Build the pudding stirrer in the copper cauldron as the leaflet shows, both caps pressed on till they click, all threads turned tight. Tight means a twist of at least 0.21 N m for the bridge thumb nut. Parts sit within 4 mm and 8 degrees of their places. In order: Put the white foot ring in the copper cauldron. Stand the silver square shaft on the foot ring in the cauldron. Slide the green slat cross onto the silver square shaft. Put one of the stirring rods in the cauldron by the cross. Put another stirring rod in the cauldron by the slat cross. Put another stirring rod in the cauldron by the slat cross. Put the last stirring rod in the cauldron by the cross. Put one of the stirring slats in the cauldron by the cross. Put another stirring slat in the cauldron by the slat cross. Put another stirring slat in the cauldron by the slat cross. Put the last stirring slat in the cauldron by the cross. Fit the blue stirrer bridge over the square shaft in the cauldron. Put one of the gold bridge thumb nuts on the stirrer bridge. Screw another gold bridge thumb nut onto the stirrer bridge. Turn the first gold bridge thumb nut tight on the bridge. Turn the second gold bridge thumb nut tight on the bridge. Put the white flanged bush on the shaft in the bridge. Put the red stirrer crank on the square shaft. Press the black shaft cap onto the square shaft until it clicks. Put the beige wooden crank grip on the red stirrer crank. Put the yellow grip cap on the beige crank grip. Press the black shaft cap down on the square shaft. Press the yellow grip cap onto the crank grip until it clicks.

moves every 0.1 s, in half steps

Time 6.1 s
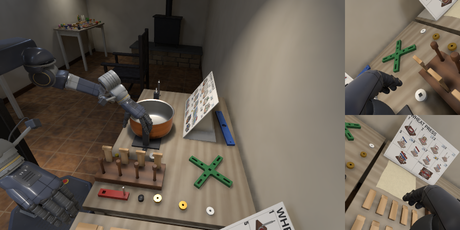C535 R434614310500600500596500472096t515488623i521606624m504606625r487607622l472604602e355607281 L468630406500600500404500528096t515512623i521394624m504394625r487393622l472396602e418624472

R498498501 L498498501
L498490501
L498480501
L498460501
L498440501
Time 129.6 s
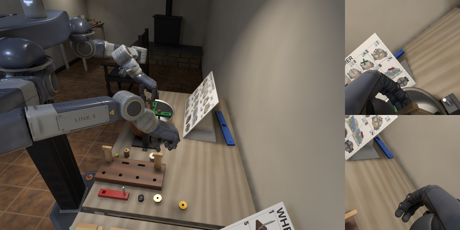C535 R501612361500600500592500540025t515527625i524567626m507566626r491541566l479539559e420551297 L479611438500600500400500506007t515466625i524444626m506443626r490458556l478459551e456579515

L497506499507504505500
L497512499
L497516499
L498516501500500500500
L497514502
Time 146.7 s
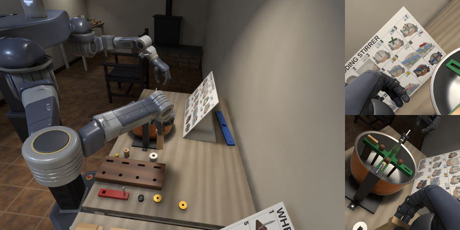C535 R497622399500600500514500599008t515537624i524559625m506560625r490542556l478541551e449568311 L492612496500600500404500528024t515473624i523434626m507434626r490460566l479461560e404573548

R504450588502502499500e559466549 Le503492501
R504452588e557466555
R506452587502502499500
R505458589502502499500
R506466594502502499500e549476573
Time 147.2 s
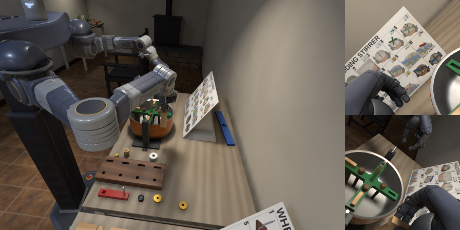C535 R499609424500600501516499599008t515537624i524559625m506560625r490542556l478541551e464559327 L492612496500600500404500528024t515473624i523434626m507434626r490460566l479461560e404573548

R505482596502502499500e545482578
R505494596502502499500e540486585
R506504594e534494587
R506508591502502499500
R504514571
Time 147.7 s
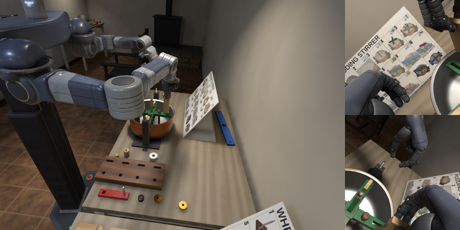C535 R501608451500600502517498598008t515537624i524559625m506560625r490542556l478541551e475556350 L492612496500600500404500528024t515473624i523434626m507434626r490460566l479461560e403572548

R500520539
R499516514
hold
hold
hold
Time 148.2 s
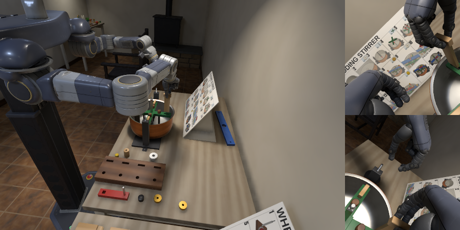C535 R502611456500600502518498598008t515537624i524559625m506560625r490542556l478541551e476558355 L492612496500600500404500528024t515473624i523434626m507434626r490460566l479461560e403572548

hold
hold
hold
R497498495
hold
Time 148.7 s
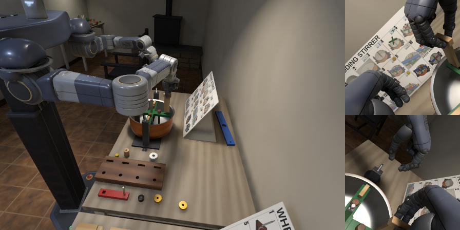C535 R502611456501600502518498598008t515537624i524559625m506560625r490542556l478541551e476558355 L492612496500600500404500528024t515473624i523434626m507434626r490460566l479461560e403572548

hold
hold
R499504498
R501510497498500501500
R499514498
